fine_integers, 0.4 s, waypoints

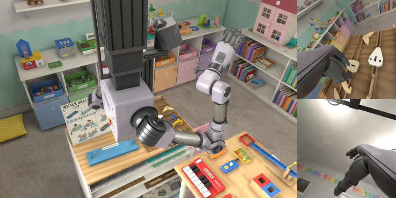R 461 -76 909, 87 49 4, -2 -3 100, 96, tips 15 -12 123, 26 105 124, 5 106 125, -16 106 122, -40 102 103. L 288 483 96, 1 0 -100, -60 -80 0, 20, tips 15 -30 124, 22 -64 126, 5 -64 125, -11 -40 66, -27 -38 59. Base. Camera -236 -847 1388, 30 71 -64, 93 -37 2
46100,-7629,90896,9122,15415,16093,9600,1500,-1208,12305,2592,10546,12443,500,10636,12531,-1610,10621,12173,-3973,10204,10317,28822,48341,9590,-29771,10008,-126,1960,1494,-2952,12432,2198,-6416,12571,500,-6408,12546,-1128,-3984,6622,-2703,-3754,5922,0,0,0

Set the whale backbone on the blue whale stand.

46105,-7627,90902,9121,15416,16098,9600,1499,-1201,12307,2592,10539,12445,500,10631,12533,-1610,10615,12175,-3972,10200,10320,31715,57407,8211,-31265,3249,-7,1968,1490,-2898,12432,2222,-6418,12570,500,-6454,12549,-1141,-3985,6592,-2729,-3748,5930,-9,0,1
